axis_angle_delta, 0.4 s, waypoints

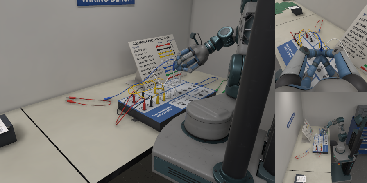R 324 -330 1005, 69 45 -57, 11 -84 -53, 3, tips 0 -14 155, 13 0 155, 0 8 153, -9 0 153. Base. Camera -93 601 1317, 53 -75 -41, -82 -58 0

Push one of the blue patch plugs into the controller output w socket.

position: -3.3 -2.1 -7.5; rotation: -0.35 0.93 0.12 0.4; gripper: 0.0; thumb: 0.0 2.3 -1.6; index: -3.5 0.0 -2.8; middle: 0.0 -2.9 -2.4; ring: 3.0 0.0 -2.4
base: 0.0 0.0 0.0
